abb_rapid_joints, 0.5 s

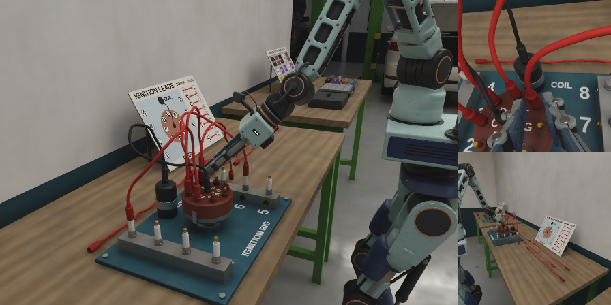R joints -60 36 -9 117 -121 22 151, 481 407 973, 67 24 -70, 34 -94 0, 25. Torso joints 417. Base. Camera 93 1140 1328, 39 -85 -36, -91 -42 0
MoveAbsJ [-59.6,35.9,-8.8,116.9,-121.1,21.9,151.0], vmax, fine, tool0;
g_MoveTo 24.7;
Set_torso [417.3];
Set_base [0.0,0.0,0.0];

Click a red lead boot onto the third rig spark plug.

MoveAbsJ [-71.6,32.9,-12.9,114.0,-74.7,38.8,131.5], vmax, fine, tool0;
Set_torso [416.2];
Set_base [0.0,0.2,0.0];
